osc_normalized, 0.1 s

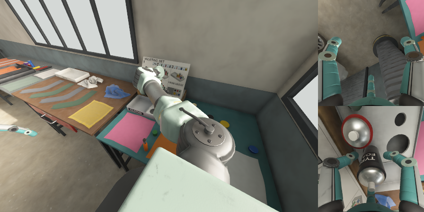R 427 -680 105, -1 0 -100, 62 79 0, 67, tips 0 -42 147, 36 21 147, -36 21 146. L 550 46 348, 0 0 -100, 0 -100 0, 142, tips 0 82 147, 71 -41 147, -71 -41 147. Base. Head -60 42. Camera 69 -75 664, 37 -64 -67, -87 -50 0

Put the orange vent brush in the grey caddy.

[0.000, -0.001, 0.074, 0.000, 0.000, 0.000, 0.04, 0.000, 0.000, 0.000, 0.000, 0.000, 0.000, 0.000, 0.000, 0.000, 0.000, 0.000, 0.000, 0.000, 0.000, 0.000, -1.00, 0.000, 0.000, 0.000, 0.000, 0.000, 0.000, 0.000, 0.000, 0.000, 0.000, 0.000, 0.000, 0.000, 0.000]
